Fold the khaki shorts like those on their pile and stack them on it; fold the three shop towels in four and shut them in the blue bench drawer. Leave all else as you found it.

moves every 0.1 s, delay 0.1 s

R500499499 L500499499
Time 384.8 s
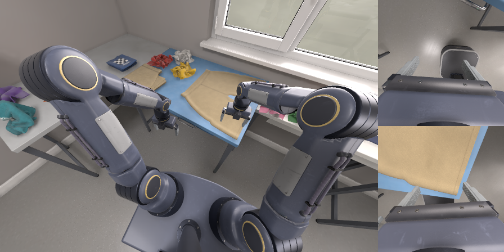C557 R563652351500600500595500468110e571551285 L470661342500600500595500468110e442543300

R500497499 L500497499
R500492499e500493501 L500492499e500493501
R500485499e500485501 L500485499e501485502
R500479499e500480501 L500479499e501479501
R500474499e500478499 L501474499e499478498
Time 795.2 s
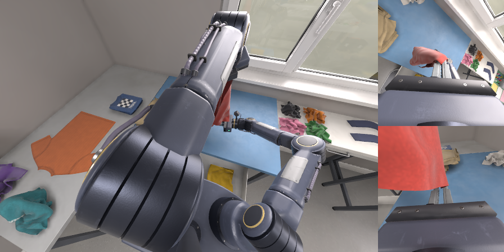C557 R540678372407525527528500596010e615618295 L540582354529582549592462509002e491540254

R499499499500500500490
hold
hold
hold
hold
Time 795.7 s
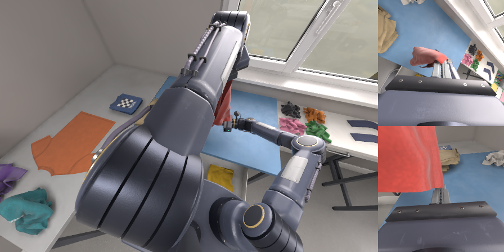C557 R540678372407525527528500596002e615618295 L540582354529582549592462509002e491540254

hold
hold
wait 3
R504497498500500498500 L484501504501506501500
R508495496500500497500 L468503509501511502500
R508492495499500497500 L461504511501513501500
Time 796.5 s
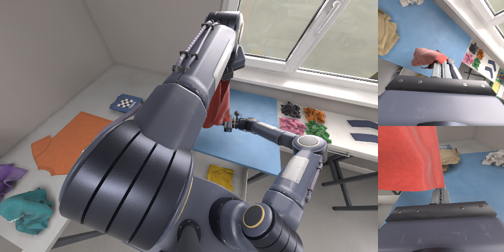C557 R541677371408527527528500596002e615616294 L533582356532582547593463501002e484538256

R508490494499500497500 L464506510502514502500
R509487494499500496500 L466508510503514503500
R508485494499501495500 L468509509503513503500
R507483494498501495500 L469511509503513503500
R507482494498500495500 L472512508504513503500
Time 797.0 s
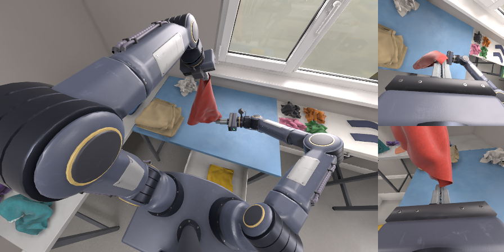C557 R546671368410535527529500596002e618605291 L516587362540582541592468476002e465534264

R506481493498500495500 L475513507505513503500e474499513
R505479493499501495500 L478513505505513502500e476501512
R505478493499501494500 L482514504505513502500e477502512
R505478494498500494500 L486514503505513502500e478502512
R504477494498500494500 L490515502505513502500e481502512
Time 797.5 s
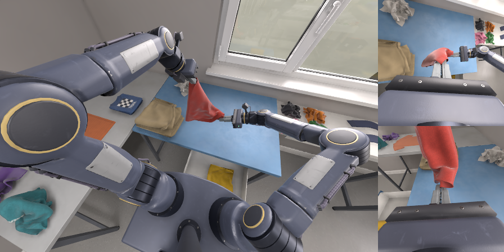C557 R550660365415545527530500595002e617590286 L506595365546580538584475452002e451534271

R503476493498501494500 L493516500506512502500
R504473493498501493500 L496517499507512502500
R503470493498501493500 L498519497508513502500
R502467492498502493500 L499523497509513501500
R502463491497502492500 L499526496510513500500
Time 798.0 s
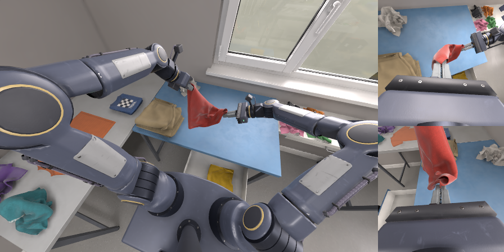C557 R551645362422556527533500594002e612573279 L504606365552577537570485431002e444536275

R502459491497502492500 L498528495510512500500
R501457491497502492500 L498529495510512499500
R500456490496502491500 L498531496510512498500
R499455491496502490500 L498530496509511498500
R499455492496503490500 L498529497508510497500
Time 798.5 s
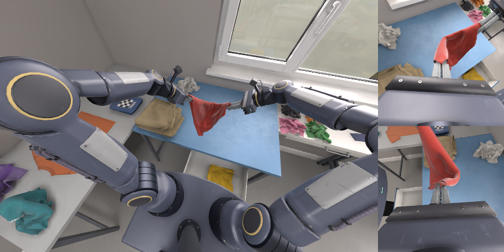C557 R552623357433570526537500593002e600555269 L504622364562569537553497415002e446536281

R499455492496503489500 L500528497506510496500
R497454492495503488500 L505527497504511495500
R495452493494504487500 L512527495503511495500e526508534
R494450494493505486500 L519527493503510496500e527510533
R494451495493505486500 L523525491502509497500
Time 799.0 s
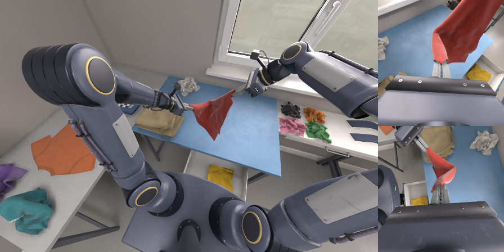C557 R551600354450584523543500590002e591546263 L507636362573562530538499408002e454538294

R493459495494503487500 L520520492502507497500
R494469496495502490500 L515515494502505497516
R495478497496502493500 L508509496501503497500
R497487497498501496500 L502503497500502498533
R497491497499500497500 L499501498501501498500
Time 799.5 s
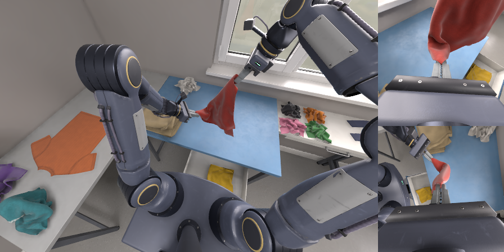C557 R548582352469593517547500588002e581544267 L515645359579557523528500404011e463543306

R497492497499500497500 L499501498501500498540
R498493498498500498500 L498501498500500499527
R498494498499500498500 L498501498500501499530
L497500498501501498500
R499497498500500499500 L497500497
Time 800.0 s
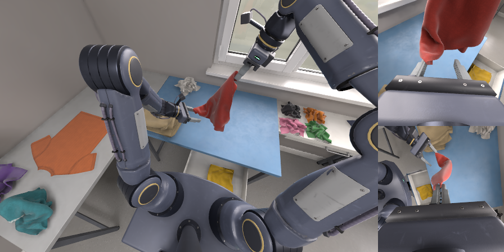C557 R547579352472595515547500588002e579544269 L514645359581554523528500404070e463544308

L495499497501500498500
R499499499 L493499497501501496500
L489499497501501495500
L486499496501501495500
L482498496502501494500
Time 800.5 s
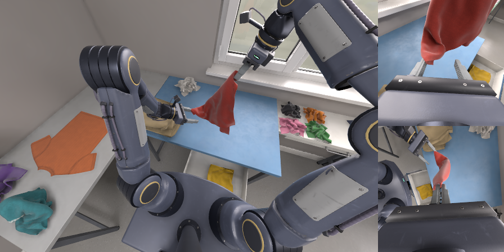C557 R547579352473595515547500588002e579544269 L510645358584549523527500404070e461546310

L480498496502501494500
L478498495502501493500
L476498495502501492500
L474498495502501492500
L474498495502501493500e490511513
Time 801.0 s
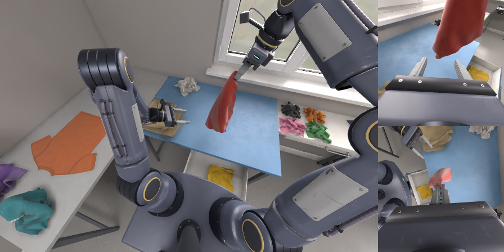C557 R547579352473595515547500588002e579544269 L497644356591535523525500403070e453550316

L483498496501501495500
hold
hold
hold
hold
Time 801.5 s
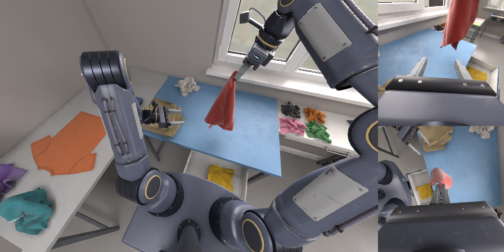C557 R547579352473595515547500588002e579544269 L493644355592531523524500403070e451552318

hold
R501499498 L501500499
R502499498 L502500499
hold
hold
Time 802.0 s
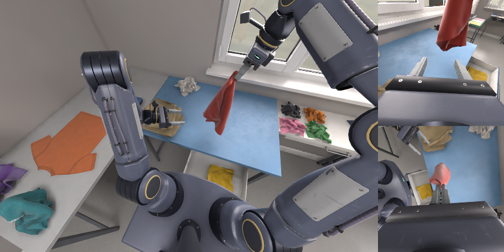C557 R547579352473595515547500588002e579544269 L493644355592531523524500403070e452552319

hold
hold
hold
hold
hold
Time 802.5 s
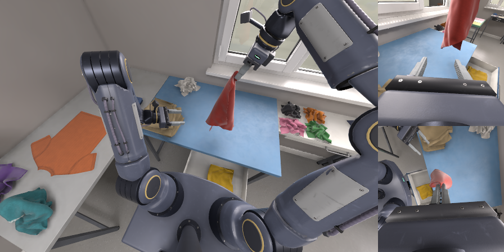C557 R547579352473595515547500588002e579544269 L493644355592531523524500403070e452552319

hold
hold
hold
hold
hold
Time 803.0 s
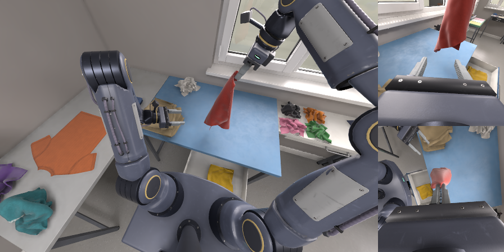C557 R547579352473595515547500588002e579544269 L493644355592531523524500403070e452552319

hold
hold
hold
hold
hold
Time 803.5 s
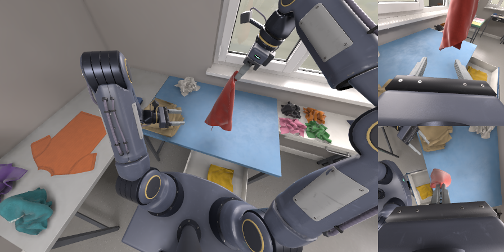C557 R547579352473595515547500588002e579544269 L493644355592531523524500403070e452552319

hold
hold
hold
hold
hold
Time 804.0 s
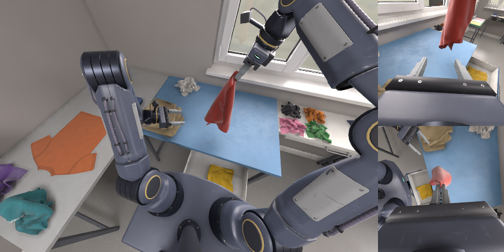C557 R547579352473595515547500588002e579544269 L493644355592531523524500403070e452552319

hold
hold
hold
hold
hold
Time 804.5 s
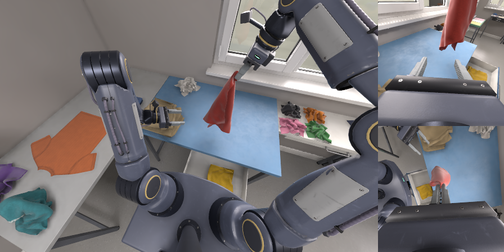C557 R547579352473595515547500588002e579544269 L493644355592531523524500403070e452552319

hold
hold
hold
hold
hold
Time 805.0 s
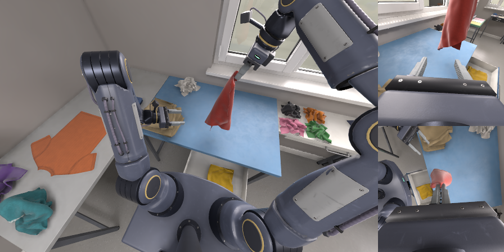C557 R547579352473595515547500588002e579544269 L493644355592531523524500403070e452552319

hold
hold
hold
hold
hold
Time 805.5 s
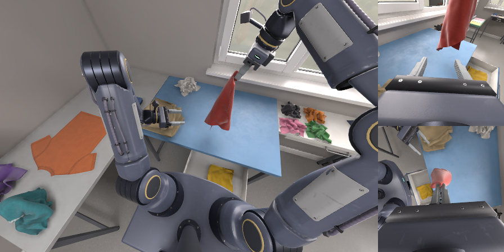C557 R547579352473595515547500588002e579544269 L493644355592531523524500403070e452552319

hold
hold
hold
hold
hold
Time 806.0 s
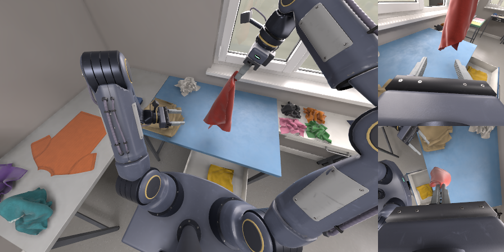C557 R547579352473595515547500588002e579544269 L493644355592531523524500403070e452552319

hold
hold
hold
hold
hold
